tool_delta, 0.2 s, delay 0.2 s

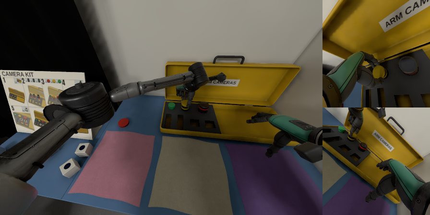R 331 340 204, -2 98 21, -2 -21 98, 96, tips 15 -12 123, 21 106 124, 4 106 125, -13 107 122, -28 104 102. L 119 368 432, 0 100 -3, 13 -3 -99, 39, tips 15 -19 125, 24 -73 126, 6 -73 125, -10 -42 56, -22 -41 51. Base. Head 8 30. Camera 1208, -2 68 73, 100 3 0

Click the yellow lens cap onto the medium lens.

R500500500t500500500i500500500r500500500 L500499507500500500485t501482497i499509499m500508498r500500500l501501501 B500500500 E500500
